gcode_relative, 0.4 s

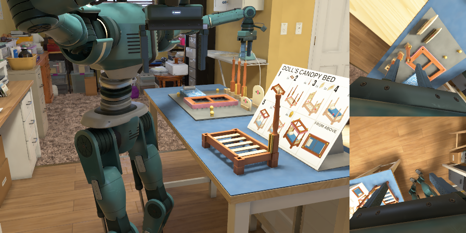R 456 -346 361, 0 0 -100, -72 -70 0, 110. L 245 714 262, -1 0 -100, -24 -97 0, 42. Base. Camera 811 -925 462, -50 81 -30, 85 52 -1

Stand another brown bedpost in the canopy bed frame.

T2 G91 G1 X1.1 Y-1.1 Z-40.5 A0.3 B-0.4 C0.0 S42.1
